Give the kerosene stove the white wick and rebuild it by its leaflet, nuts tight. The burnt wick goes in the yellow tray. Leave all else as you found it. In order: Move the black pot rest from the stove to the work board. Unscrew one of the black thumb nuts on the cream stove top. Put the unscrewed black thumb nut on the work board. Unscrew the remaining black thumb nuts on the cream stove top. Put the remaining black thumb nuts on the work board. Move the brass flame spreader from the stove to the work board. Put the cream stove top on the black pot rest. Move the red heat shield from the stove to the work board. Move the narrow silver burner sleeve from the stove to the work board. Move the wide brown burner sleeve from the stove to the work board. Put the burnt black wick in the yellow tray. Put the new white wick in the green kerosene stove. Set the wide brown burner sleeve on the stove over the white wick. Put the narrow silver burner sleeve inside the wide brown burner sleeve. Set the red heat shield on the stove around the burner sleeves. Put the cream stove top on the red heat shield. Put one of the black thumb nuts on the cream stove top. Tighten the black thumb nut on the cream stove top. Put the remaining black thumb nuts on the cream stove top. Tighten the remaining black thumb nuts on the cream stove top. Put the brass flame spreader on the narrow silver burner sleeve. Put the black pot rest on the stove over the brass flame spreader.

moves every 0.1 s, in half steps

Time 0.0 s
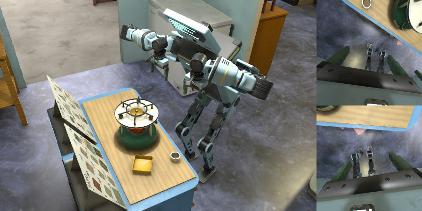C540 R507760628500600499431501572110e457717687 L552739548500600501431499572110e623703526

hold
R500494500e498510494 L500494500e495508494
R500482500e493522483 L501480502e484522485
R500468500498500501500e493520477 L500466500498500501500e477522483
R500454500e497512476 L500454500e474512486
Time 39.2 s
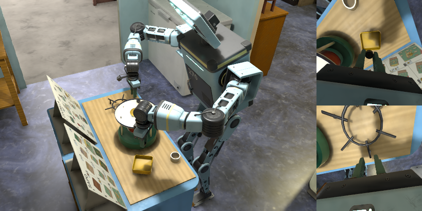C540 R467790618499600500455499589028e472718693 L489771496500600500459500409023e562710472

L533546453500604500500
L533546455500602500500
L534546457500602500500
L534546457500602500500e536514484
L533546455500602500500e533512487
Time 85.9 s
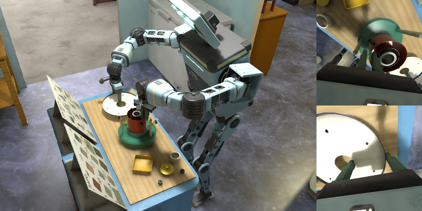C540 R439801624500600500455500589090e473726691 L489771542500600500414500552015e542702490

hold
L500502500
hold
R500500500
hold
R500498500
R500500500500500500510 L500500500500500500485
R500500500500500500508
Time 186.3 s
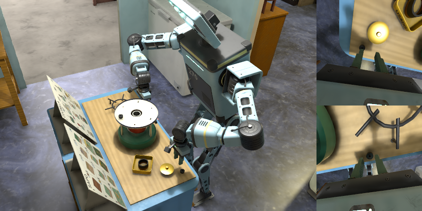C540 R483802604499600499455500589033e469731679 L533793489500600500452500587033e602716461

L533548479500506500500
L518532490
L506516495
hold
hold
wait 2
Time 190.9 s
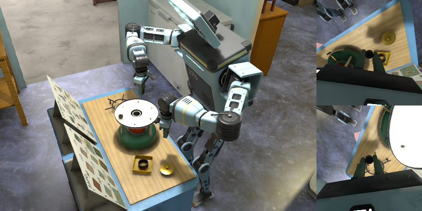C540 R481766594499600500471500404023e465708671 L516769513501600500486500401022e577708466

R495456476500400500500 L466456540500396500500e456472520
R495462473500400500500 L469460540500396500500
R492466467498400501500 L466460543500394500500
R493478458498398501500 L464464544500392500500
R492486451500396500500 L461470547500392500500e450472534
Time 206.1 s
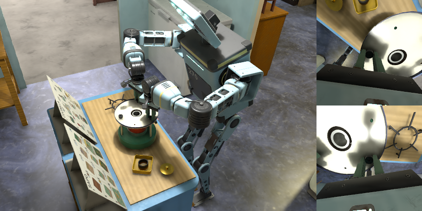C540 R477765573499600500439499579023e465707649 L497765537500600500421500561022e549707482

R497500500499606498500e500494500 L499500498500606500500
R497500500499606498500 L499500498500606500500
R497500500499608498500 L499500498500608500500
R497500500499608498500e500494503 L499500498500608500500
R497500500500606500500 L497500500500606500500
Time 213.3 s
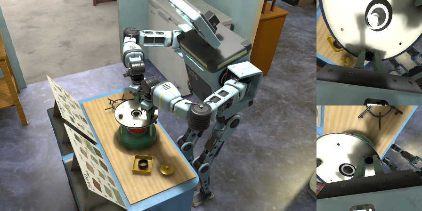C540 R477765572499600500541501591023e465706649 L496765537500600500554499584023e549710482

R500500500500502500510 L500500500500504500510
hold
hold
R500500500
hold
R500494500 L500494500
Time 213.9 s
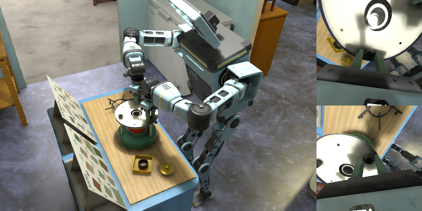C540 R477765573499600500541500591033e465706649 L496765537500600500555499583033e549710482

R500486500 L500486500
R498472501 L500474500
R498464507500498500495 L502466496500498500500e503474500
R494466524500490500500 L507464483500492500500
R490474546500480500500 L514472467500484500500
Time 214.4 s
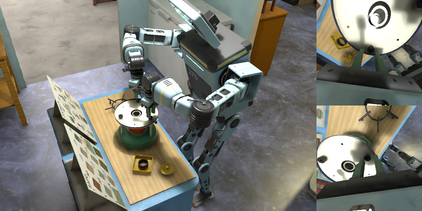C540 R476757576499600500537501593028e465703652 L497757535500600501552499585033e551705481

R484494570502468499500e500498572 L526492445499474498500
R480516587502460499500e503510588 L533512428499464498500
R481540588500458500500e507522590 L535534421500458500500
R483556581500458500500 L533550423500456500500
R483570571500456500500 L533562426500454500500
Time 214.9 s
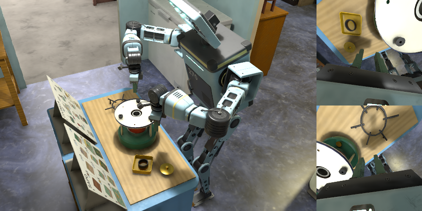C540 R471766598499600500499500600028e466707674 L506765515500600500518499598033e566708470

R484582564500456500500 L533568428500454500500
R486586563500456500500 L532570430500456500500
R486584560500458500500 L531570433499456498500
R488580553500462500500e517526541 L531570433499456498500
R491574545501468502500e515520532 L530570431500456500500
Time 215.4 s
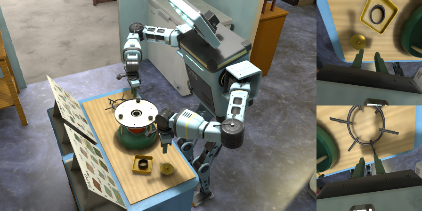C540 R467789614499600500461500592028e471717689 L515784496501600500475500597033e582717464

R494556529501480502500e510518518 L527568439498462501500
R496536514500490500500 L522562452498470501500
R498518504 L513548470500480500500
L507530486500490500500
L502514496
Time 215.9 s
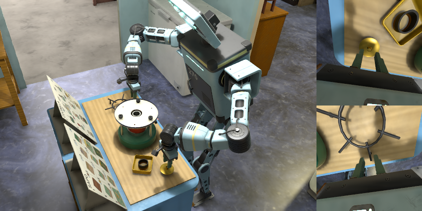C540 R466796617499600500455500589028e472720692 L519797487500600500455500589033e589722463

hold
L500500500500500500500
R500500500
hold
L498508501
L498516501
L498528501
L500534500
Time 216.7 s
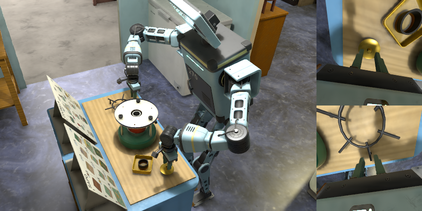C540 R467796617499600500455500589028e472720692 L519801487501600500455500589033e588724463

L500528500
L500516500e496500501
L498506501
hold
hold
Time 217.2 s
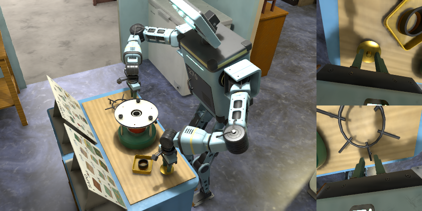C540 R467796617499600500455500589028e472720692 L519805487500600500455500589033e587725463

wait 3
L502500499
L503502500
hold
L500500500
hold
hold
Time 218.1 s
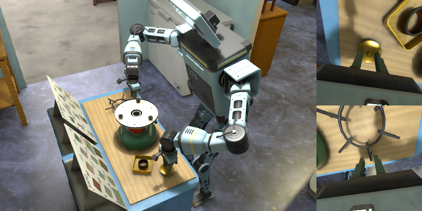C540 R467796617499600500455500589028e472720692 L519805487500600500455500589033e587725463

L500500500500500500467
hold
hold
hold
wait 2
L500496500
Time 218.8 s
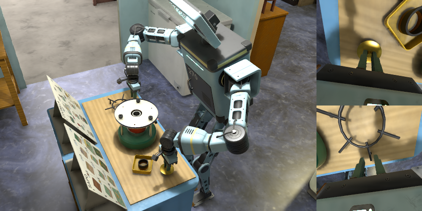C540 R467796617499600500455500589028e472720692 L519805487500600500455500589014e587725463

L500490500
L498476501
L497460503
L491444511
L483430526
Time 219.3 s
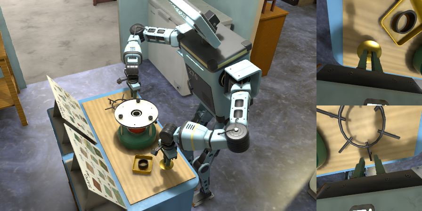C540 R467795617499600500455500589028e472720692 L518797488500600500455500589014e588722463

L475422541
L466414549
L462412554500498500500e451462511
L462412557
L462414557
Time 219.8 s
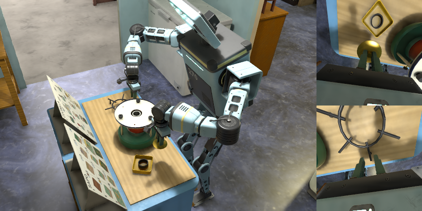C540 R467796617499600500455500589028e472720692 L509771503500600500455500589014e577713465

L461412558
L459418560
L458426564
L451444572e432466544
L446464582e426472552
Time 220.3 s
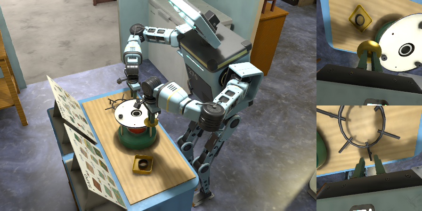C540 R467795617499600500455500589028e472720692 L496752521500600500455500589014e560704474

L442482588e422484560
L440494590e423494567
L440500590e430496572
L445514586
L456524568501498502500
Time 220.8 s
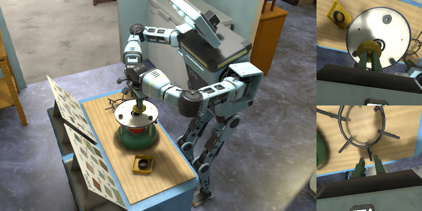C540 R466795617499600500455500589028e472720692 L482752543501600500455501589014e539702493

L470528545
L483522523
hold
L500502500
hold
hold
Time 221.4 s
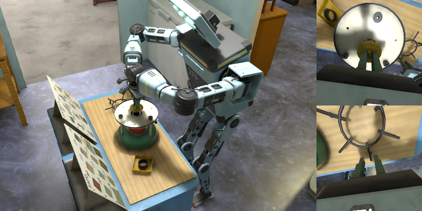C540 R467795617499600500455500589028e472720692 L477756549500600500454500589014e535704499

R500506503 L500504500
R500514503 L500510500
R500528503 L500522500
R501540502 L500530500
R501542502 L500528500
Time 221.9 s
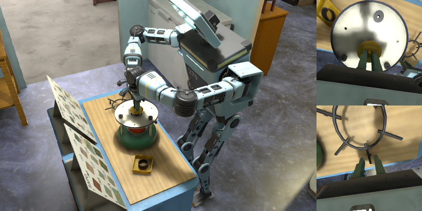C540 R467801618499600500455500589028e472723691 L477761549500600500454500589014e535707499

R500536500 L500522500
R500524500 L500514500
R500514500 L500508500
hold
hold
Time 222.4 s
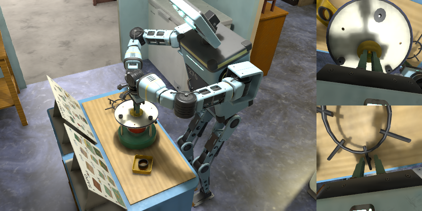C540 R467807618499600500455500589028e472725690 L477764549500600500454500589014e535708499

hold
R500500500500498500472 L500504500500500500518
hold
hold
hold
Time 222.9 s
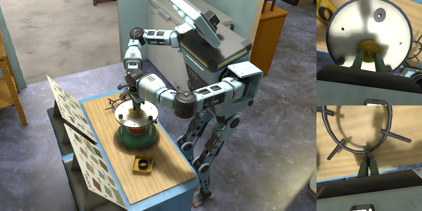C540 R467807618499600500454500589007e472725690 L477765549500600500454500589032e535708499

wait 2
R500496500 L502498499
R500490500 L502492499
R500476500 L500480500
R499458498 L500464500
R500438497e499468508 L509454492500500500540
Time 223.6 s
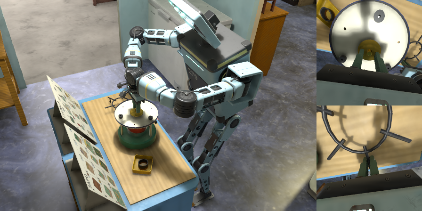C540 R467802618500600500454500589007e472723691 L477760549500600500454500589032e535706499

R502420493500500503500e498460507 L521452479500500500540
R503406492e500460506 L538458459500500500540
R504396489e500460503 L558464441500500500534
R505392488e499458498 L571468430
R505390488e499456496 L574470424
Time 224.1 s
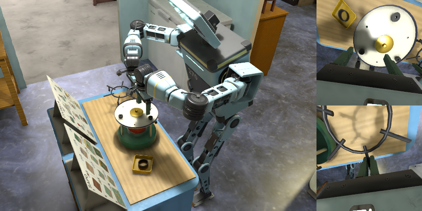C540 R468777616499600500454499589007e472712692 L489749537499600500454500589090e546701485

R507396483e496456490 L576474423
R512404474e493458477 L574472424e583486440
R521422455e485464455 L576474426
R531444433e479468431 L576472426499500498500
R541468416e476474412 L565476435
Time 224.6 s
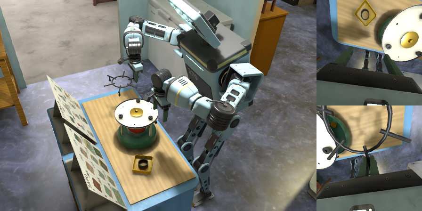C540 R472755608499600500455499589007e469702683 L508742519499600500454500589090e570698469

R544480405e478480402 L549482449
R547490402e483488395 L530490468
R547492402e491486393
R547496402e500486394
R546496401e507488396
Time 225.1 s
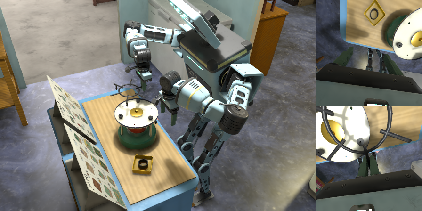C540 R486751579500600501454499589007e465697653 L518739509500600500454500589090e579698466

R544500408e512494402
R541508419e516500415
R528510441e514502437
R515514468e508506467
R505514488e502508487
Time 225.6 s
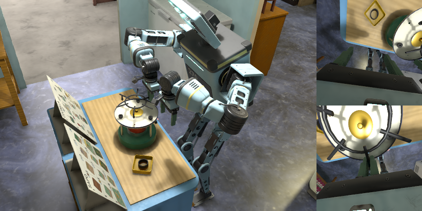C540 R495753560499600501454499589007e469698633 L518739509500600500454500589090e579698466

Re500500497
hold
R500498500
hold
hold
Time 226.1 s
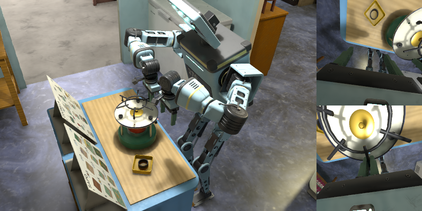C540 R496754560499600500454500589007e469698632 L518739509500600500454500589090e579698466

R500506500
R500516500
R500530500
R500540500497500503500
R500538500
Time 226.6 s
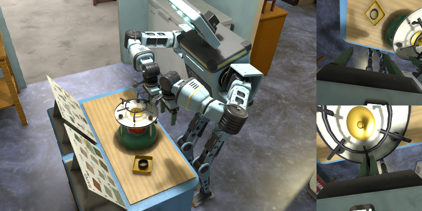C540 R496759560499600500454500589007e468702632 L518739509500600500454500589090e579698466

R500530500
R500520500
R500510500
hold
hold
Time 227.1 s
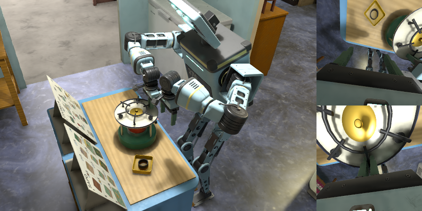C540 R496765560499600499454500589007e468704632 L518739509500600500454500589090e579698466

R500502500500500500521
hold
hold
hold
hold
R499494498
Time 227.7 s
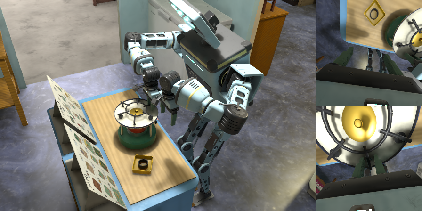C540 R496765560499600499454500589028e468705632 L518739509500600500454500589090e579698466

R499484498
R500468500e504476502
R498452504500500500540
R489444518500500500540
R479450537502500499540
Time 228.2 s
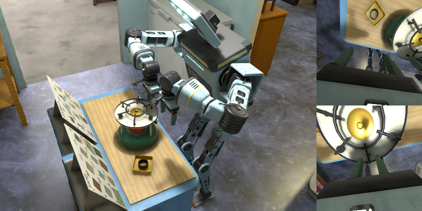C540 R495756561499600499454500589043e468699634 L518739509500600500454500589090e579698466

R464456559500500500540 L500500500
R452466579500500500532
R446472590
R446474593e498492600
R444474591e505490600
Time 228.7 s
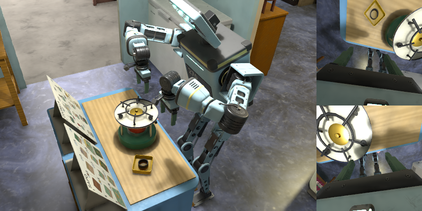C540 R482746582499600499454501589090e466696658 L518739509500600500454500589090e579698466

R446474590502498499500
R447476589
R451478583
R462484563
R476490540
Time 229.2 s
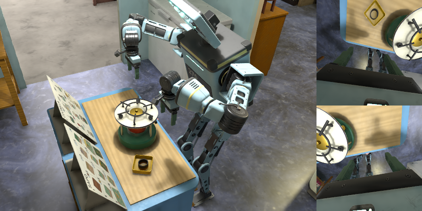C540 R468740605500600499454501589090e469697682 L518739509500600500454500589090e579698466

R489494518
hold
hold
hold
hold
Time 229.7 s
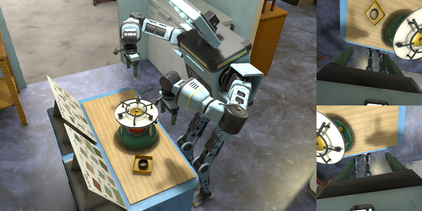C540 R467739607500600500454500589090e470697684 L518739509500600500454500589090e579698466

hold
hold
hold
hold
hold
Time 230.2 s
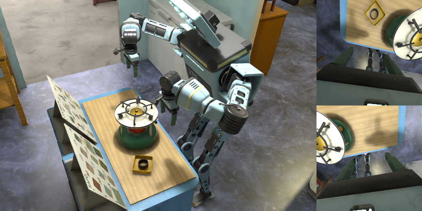C540 R467739607500600500454500589090e470697684 L518739509500600500454500589090e579698466

done
